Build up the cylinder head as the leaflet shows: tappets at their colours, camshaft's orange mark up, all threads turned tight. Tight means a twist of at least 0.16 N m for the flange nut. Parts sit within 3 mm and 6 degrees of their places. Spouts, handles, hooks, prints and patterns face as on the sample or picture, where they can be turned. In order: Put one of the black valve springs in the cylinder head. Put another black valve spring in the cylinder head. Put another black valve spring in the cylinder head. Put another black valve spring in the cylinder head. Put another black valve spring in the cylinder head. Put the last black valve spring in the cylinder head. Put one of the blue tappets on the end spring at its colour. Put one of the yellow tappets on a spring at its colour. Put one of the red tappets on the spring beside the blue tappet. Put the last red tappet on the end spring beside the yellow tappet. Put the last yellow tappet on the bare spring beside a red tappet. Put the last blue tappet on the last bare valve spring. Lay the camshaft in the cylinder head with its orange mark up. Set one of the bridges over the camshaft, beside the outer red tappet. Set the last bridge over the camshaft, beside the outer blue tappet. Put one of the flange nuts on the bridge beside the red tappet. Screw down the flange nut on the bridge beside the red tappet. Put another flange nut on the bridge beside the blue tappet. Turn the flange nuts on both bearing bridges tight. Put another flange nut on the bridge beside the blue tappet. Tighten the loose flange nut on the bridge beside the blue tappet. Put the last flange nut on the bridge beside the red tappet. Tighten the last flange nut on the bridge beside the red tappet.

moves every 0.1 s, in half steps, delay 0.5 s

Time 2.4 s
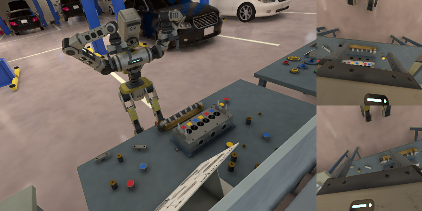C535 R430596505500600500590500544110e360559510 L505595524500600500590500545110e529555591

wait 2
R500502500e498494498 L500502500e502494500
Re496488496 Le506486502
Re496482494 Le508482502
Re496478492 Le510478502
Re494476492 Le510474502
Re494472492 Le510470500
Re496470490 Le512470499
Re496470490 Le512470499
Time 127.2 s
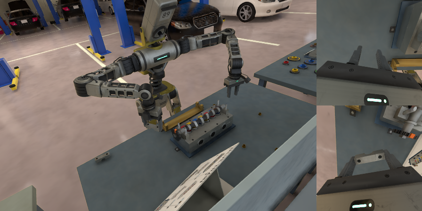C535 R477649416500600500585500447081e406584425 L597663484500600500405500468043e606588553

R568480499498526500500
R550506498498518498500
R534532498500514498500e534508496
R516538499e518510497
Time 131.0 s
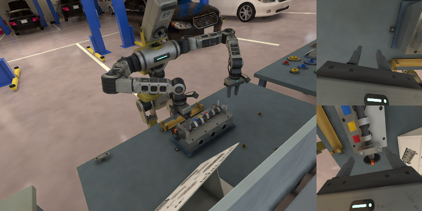C535 R507646415501600500551500414100e433580419 L598663484500600500405500468043e606588553

R416530494502536494500
R418528494502534494500
R418528494502534496500
R418528494500536496500
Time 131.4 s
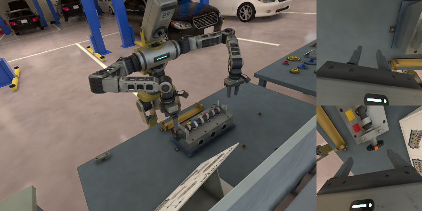C535 R492646414504600501530499405100e416581422 L597663484500600500405500468043e606588553

R416528494500536494500
R416528494500536494500
R418528494500536496500
R418528494498534496500
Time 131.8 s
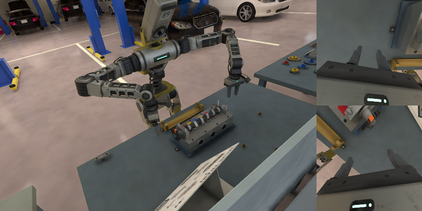C535 R474652413509600500504500400100e397587430 L597663484500600500405500468043e606588553

R418528492498534496500
R416528492498536496500
R416528492498536496500e461520572
R416528492498536496500
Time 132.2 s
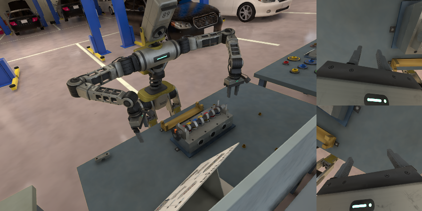C535 R455658411513599497476500403100e381593443 L597663484500600500405500468043e606588553

R418528492496536496500
R416528492496536496500
R416528492496536496500e483514559
R416528492496534496500
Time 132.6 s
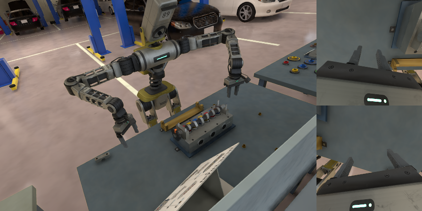C535 R437664409515599492451500413100e371597459 L597663484500600500405500468043e606588553

R418528492496534496500
R424526494496532498500
R436520493496528498500e495508530
R452514494498520498500e497508522
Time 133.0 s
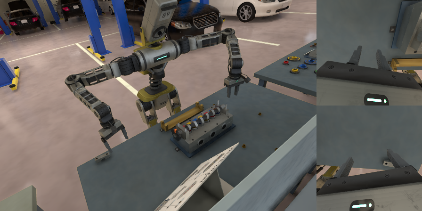C535 R418670408515598485429500429100e366600472 L597663484500600500405500468043e606588553

R468510498498514500500e499506514
R482506499
hold
R500500500500500500500
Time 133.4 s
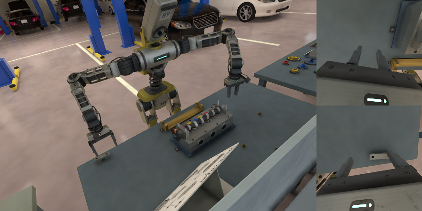C535 R400677406513597478413500451100e364601481 L597663484500600500405500468043e606588553

hold
hold
hold
R498512500
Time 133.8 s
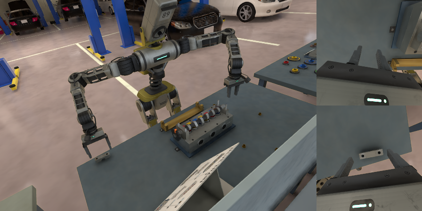C535 R395678405511597476410500456100e364602482 L597663484500600500405500468043e606588553

R498524498500502500500
R498532498
R498536498
R500532500
R500526500
R500514502
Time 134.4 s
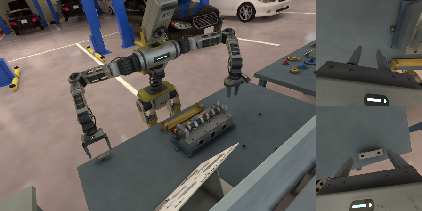C535 R395680405512597477410500457100e364602481 L597663484500600500405500468043e606588553

R500504500
R500500500
R500500500500500500460
R500500500500500500460
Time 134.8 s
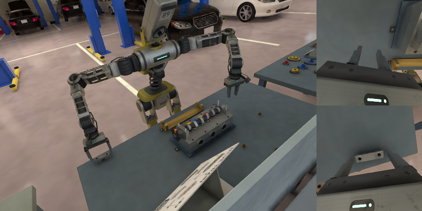C535 R395687405511597476410500457100e365602478 L597663484500600500405500468043e606588553

R500500500500500500460
R500500500500500500490
R500500500500500500490
R500500500500500500490
hold
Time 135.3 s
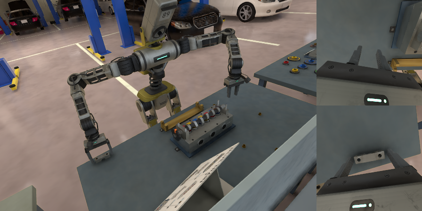C535 R395688405511596476410500457084e365602478 L597663484500600500405500468043e606588553

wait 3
R500486500e498504510
R504472500e499504512
R518456505500496500500e499502514
R537446510500490500500
R563452515500482500500
R583466522500478500500
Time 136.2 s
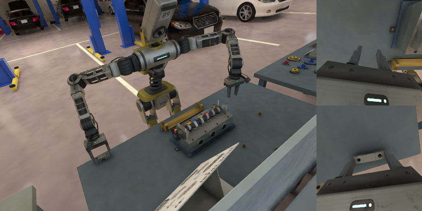C535 R395687405511597476410500457081e365602479 L597663484500600500405500468043e606588553

R595472525500474500500e505498476
R601470527500472500500e506500468
R601470527500472500500e508498460
R601470527502472500500
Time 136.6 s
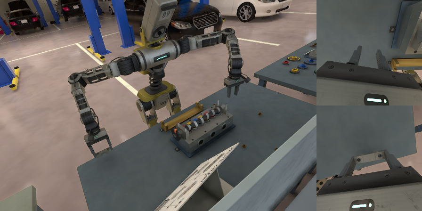C535 R405676408513597478414500449081e364601481 L597663484500600500405500468043e606588553

R601470527502472500500
R602470529500472498500
R602470529500474498500
R599470527500474500500
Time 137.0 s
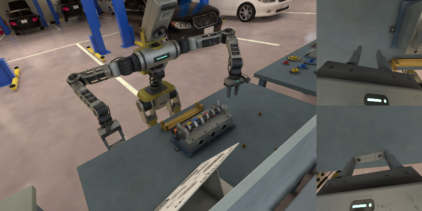C535 R424671413517597480425499434081e366601474 L597663484500600500405500468043e606588553

R599470527500472500500
R601470527500472500500
R601470527502472498500e574470414
R601470527502472498500e582464420
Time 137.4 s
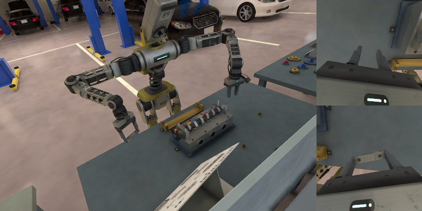C535 R446664420521597484440500420081e371597459 L597663484500600500405500468043e606588553

R599470527500472500500e593462425
R599470527498474500500e597464435
R600468529500474498500e600466447
R600470529500472498500e602470457
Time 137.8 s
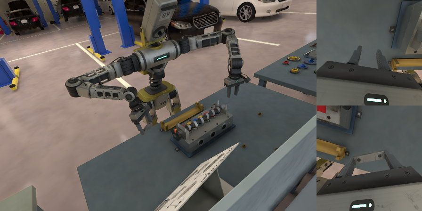C535 R468658426523597489458500409081e385592439 L597663484500600500405500468043e606588553

R601470527500472498500e607472467
R599470527500472500500
R599468527500472500500
R599470527500472498500
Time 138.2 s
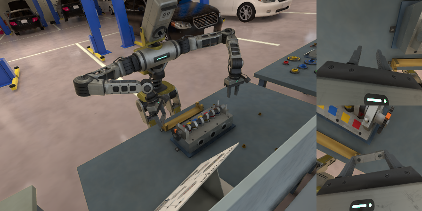C535 R490651432525597494477500403081e406584425 L597663484500600500405500468043e606588553

R600470529500472498500
R599470527500474500500
R599468527500474500500
R599468527500472498500e595490521
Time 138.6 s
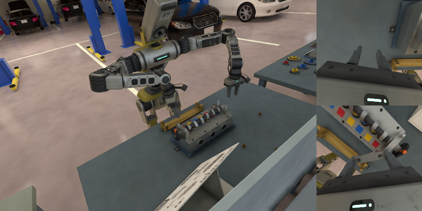C535 R512644438525597499499500400081e430578420 L597663484500600500405500468043e606588553

R597470527500472498500
R597470527500474498500
R599472527500474500500
R597478527500474500500
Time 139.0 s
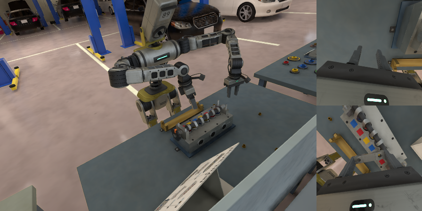C535 R534638445525597505519500402081e452577421 L597663484500600500405500468043e606588553

R587502524500476498500
R573528519500480498500
R551554512500486498500
R530570505498492498500
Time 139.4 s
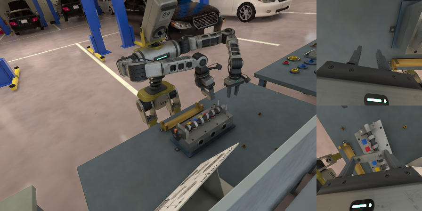C535 R558631452523597511542501409081e473576429 L597663484500600500405500468043e606588553

R512560499
R502538500
R500518498
hold
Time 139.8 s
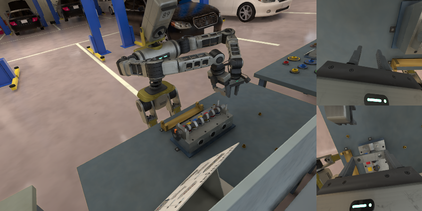C535 R571636456521597514553501415081e488583438 L598663484500600500405500468043e606588553

hold
hold
hold
R500506502 L492506504500504500489
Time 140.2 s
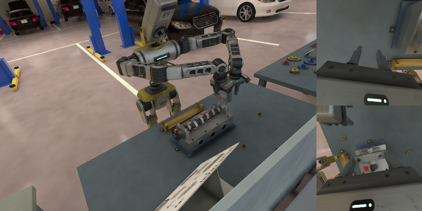C535 R573646456522597514554500416081e490588439 L597663484500600500405500468043e606588553

R500512502 L482512511500508500500
R498520502 L469524522500512500500
R500526502 L455536530500516500500
R500530500 L440548539500522500500
R500530500 L430552543500526500500
R500528500 L436548541500524500500
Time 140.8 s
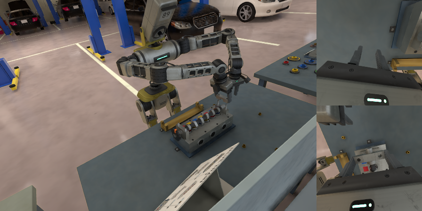C535 R573647456522597514554500416081e490588439 L596664485500600500405500470032e606589554

R500528500 L447540533500520502500
R500524500 L463530524500514502500e500508494
R500516500 L477518515500510500500
L488506507
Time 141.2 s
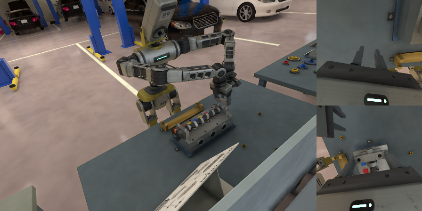C535 R573653456522597514554500416081e490592439 L585673492500600500401500484032e606592556

R500502500
L500500500
hold
hold
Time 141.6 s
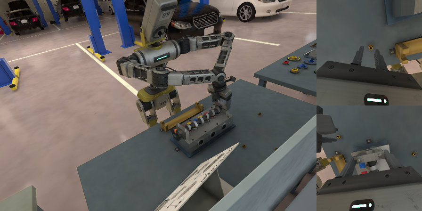C535 R573658456522597514554500416081e490594439 L575680498500600500400500497032e606594556

R500500500502500500510 L502510500
R500498500502500500508 L502520502
R500488500 L500528502
R498472500 L500532500
R492454496 L500528500
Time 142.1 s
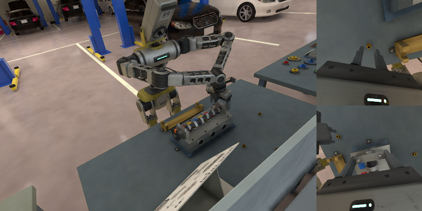C535 R573659456522597514554500416081e490595439 L574681499500600500400500498032e606595556

R484442491500502500461 L502522500
R463454480500510500500 L500512500
R440474469500514500500 L500504500500500500468
R420488458500518500500e419472448
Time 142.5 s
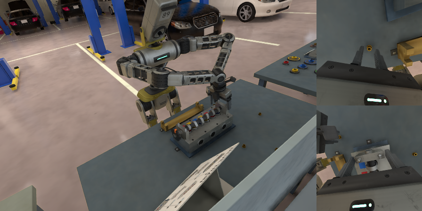C535 R573656456522597515554500416089e490593439 L574687499500600500400500498032e606597554

R410494454500520500500
R406496452500522502500
R406496450500522502500
R406498450500520502500
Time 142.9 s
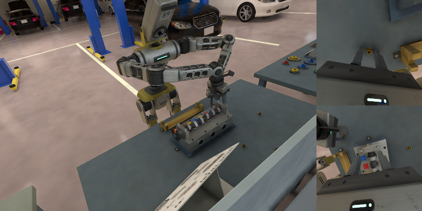C535 R565647452523596513549500413050e482587432 L575690499500600500400500498029e606598553

R408498450500520502500
R408496450500522500500
R406496452500522500500
R406498452500520502500e404492501
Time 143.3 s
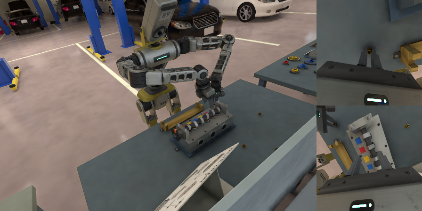C535 R545645442525596509534500406050e461582422 L575690499500600500400500498012e606598553

R408498452502520502500
R408496452502522500500
R408496450500522500500
R406496450500522502500
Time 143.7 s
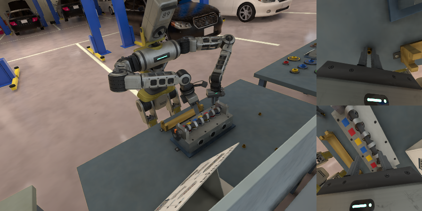C535 R524645431526596504518500402050e439581419 L575690499500600500400500498012e606598553

R406498450500522502500
R408502450500520502500
R410508452500520502500e426510538
R420530458500518500500
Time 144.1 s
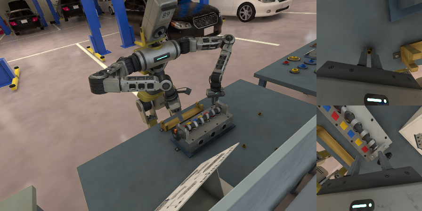C535 R504644420527596501502500400050e418582421 L575690499500600500400500498012e606598553

R434552467500516500500
R455568476500510502500
R475572485498506502500
R490558494 L500500500
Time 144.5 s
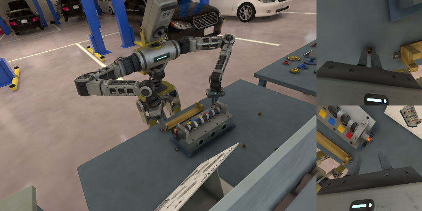C535 R484644409526597497486501401050e400585429 L575690499500600500400500498012e606598553

R496536500
R500516500
hold
hold
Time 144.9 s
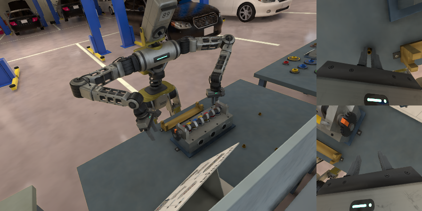C535 R473659404525597494478500403050e393590432 L575690499500600500400500498012e606598553

hold
L500486500
L498470498
L492446492e502474506
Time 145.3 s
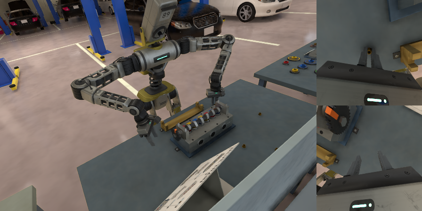C535 R473663403525597494478500403050e394591432 L575690499500600500400500498012e606598553

L483428483
L466426462
L451436444
L439452433
L434466425500498500500
